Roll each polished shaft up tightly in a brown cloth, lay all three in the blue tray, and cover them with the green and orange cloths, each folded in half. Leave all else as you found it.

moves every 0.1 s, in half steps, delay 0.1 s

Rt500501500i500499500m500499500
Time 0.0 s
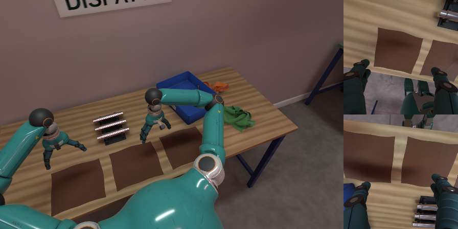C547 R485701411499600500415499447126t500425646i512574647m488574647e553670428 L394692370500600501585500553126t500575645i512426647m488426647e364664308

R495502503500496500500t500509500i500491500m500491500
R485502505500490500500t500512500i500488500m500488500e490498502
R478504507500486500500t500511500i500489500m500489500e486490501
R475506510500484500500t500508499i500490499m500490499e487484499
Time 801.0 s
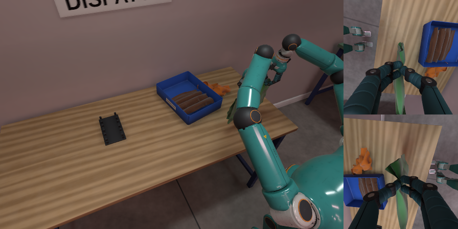C547 R628667470492599513555515418000t500492646i512508646m488507647e699642448 L591668444492599512444486582000t500506646i512494647m488494647e568635372

hold
hold
hold
B503500500
B513502500
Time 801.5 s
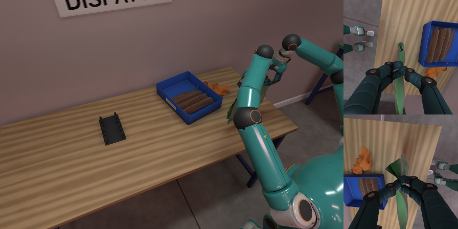C547 R628667470492599513555515418000t500492646i512508646m488507647e698642449 L591668444491599512444485582000t500506646i512494647m488494647e568635372

B527505500
B542507500
L489506509 B552508500
L493504508500500500500 B556509500
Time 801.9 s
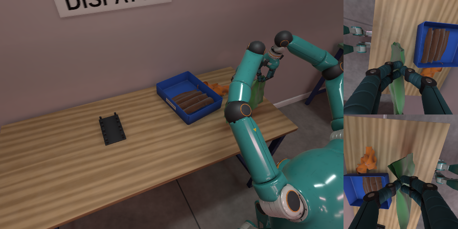C547 R617667482492599513555515418000t500492646i512508646m488507647e687642461 L579668457492599512444485582000t500506646i512494647m488494647e557635384

B556509500
B552508500
B542507501
B529505501
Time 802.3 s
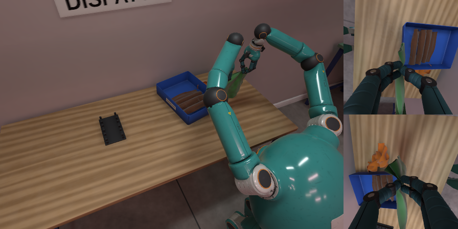C547 R603667498492599512556515418000t500492646i512508646m488507647e675642474 L565668473491599512445485582000t500506646i512494647m488494647e545635398

B514502500
hold
hold
hold
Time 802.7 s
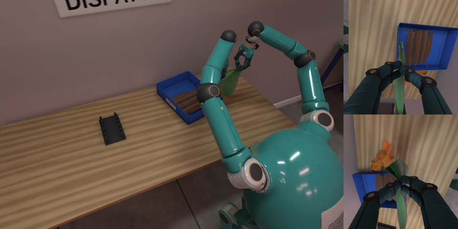C547 R599667502492599512556515418000t500492646i512508646m488507647e669642480 L562668476491599512444485582000t500506646i512494647m488494647e539635404

hold
hold
hold
hold
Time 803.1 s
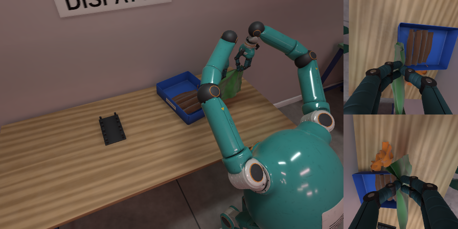C547 R599667502492599512556515418000t500492646i512508646m488507647e670642480 L562668476491599512444485582000t500506646i512494647m488494647e540635403

hold
hold
hold
hold
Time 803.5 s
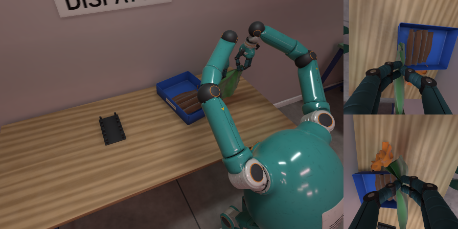C547 R599667502492599513556515418000t500492646i512508646m488507647e670642480 L562668476491599512444485582000t500506646i512494647m488494647e540635403

hold
hold
hold
hold
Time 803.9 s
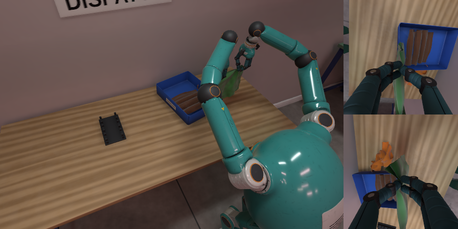C547 R599667502492599513556515418000t500492646i512508646m488507647e670642480 L562668476491599512444485582000t500506646i512494647m488494647e540635403

hold
R498500499 L498500499
R494500498 L494500498
R487500497 L489500498
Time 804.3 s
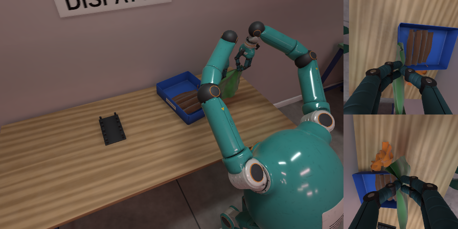C547 R599667502492599513556515418000t500492646i512508646m488507647e670642480 L562668476491599512445485582000t500506646i512494647m488494647e539635403

R483500495 L484500497
R478500494 L480500496
R477500493 L477500493
R473500492 L474502493
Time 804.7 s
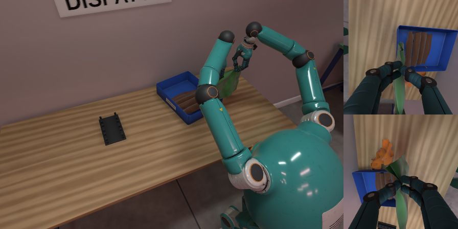C547 R594667500492599512556515418000t500492646i512508646m488507647e665641480 L557668475491599512444485582000t500506646i512494647m488494647e536635402

R468500493 L471502496
R466500496 L470502498
R466502496 L467500498
R466502496 L467500501
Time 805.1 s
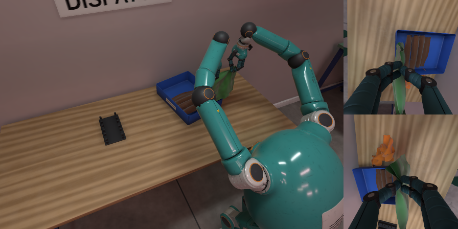C547 R587667499492599512556515418000t500492646i512508646m488507647e658641479 L551668474491599512444485582000t500506646i512494647m488494647e533636400

R464502498 L469502502
R463502499 L469502502
R465502501 L468502503501500498500
R466502502502500501500 L469502505
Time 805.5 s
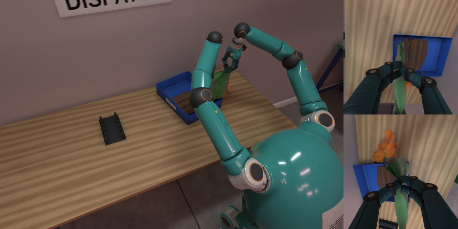C547 R580668499492599512556515418000t500492646i512508646m488507647e652641478 L545668475491599512444485582000t500506646i512494647m488494647e531636399

R466502502 L473504506
R470504503e471494488 L476504506
R472506505 L478504507
R475506504 L479506508
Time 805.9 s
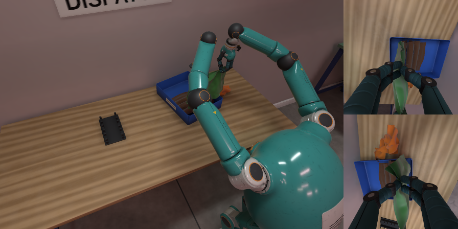C547 R574669500492599513555515418000t500492646i512508646m488507647e645641475 L539669476492599513444485582000t500506646i512494647m488494647e530638399

R476508506 L482510511
R482508508 L485510511
R486508507 L488508508
R490504505 L492504506
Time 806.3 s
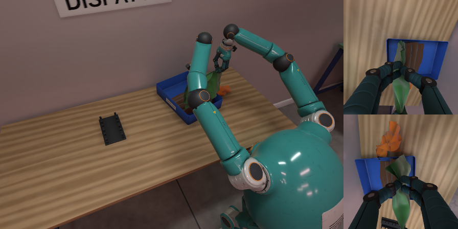C547 R569670501492599513555515418000t500492646i512508646m488507647e639642473 L535671478492599512444485582000t500506646i512494647m488494647e530640401

R493502502 L495502503
hold
L500500500
R500500500
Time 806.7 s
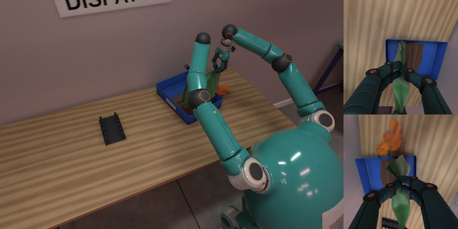C547 R568671501492599513555515418000t500492646i512508646m488507647e638642473 L534672479492599512444485582000t500506646i512494647m488494647e531640401

hold
hold
hold
hold
